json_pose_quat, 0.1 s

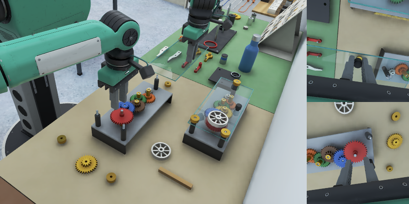R 517 -148 141, -1 -1 -100, 2 -100 1, 26. L 578 184 149, 0 0 -100, 0 -100 0, 17. Base. Camera 843 -569 605, -35 67 -65, 85 52 9
{"right": {"position": [0.517, -0.148, 0.141], "rotation": [0.003, 1.000, 0.010, -0.003], "gripper": 0.026}, "left": {"position": [0.578, 0.184, 0.149], "rotation": [0.001, 1.000, 0.002, 0.000], "gripper": 0.017}, "base": [0.000, 0.000, 0.000]}

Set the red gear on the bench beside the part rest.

{"right": {"position": [0.523, -0.143, 0.133], "rotation": [0.000, 1.000, 0.005, 0.001]}, "left": {"position": [0.578, 0.184, 0.150], "rotation": [0.001, 1.000, 0.002, -0.001], "gripper": 0.000}}
